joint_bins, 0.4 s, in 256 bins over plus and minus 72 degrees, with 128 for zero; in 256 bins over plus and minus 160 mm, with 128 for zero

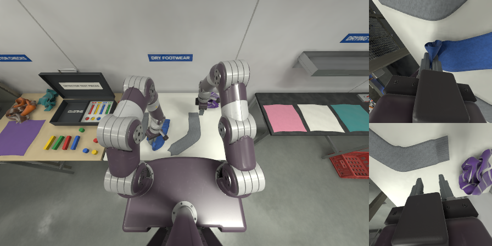R joints -10 58 -14 103 0 33 -78, 504 -113 1000, 0 0 -100, 100 -4 0, 42. L joints -8 38 40 98 143 -30 -96, 311 221 912, -29 34 -90, 58 -68 -44, 10. Torso joints 832. Base. Head 0 60. Camera 10 0 1691, 50 0 -87, 0 -100 0

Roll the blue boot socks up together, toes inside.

128 128 128 128 128 128 128 114 126 131 126 126 131 123 126 15 128 128 128 128 128 128
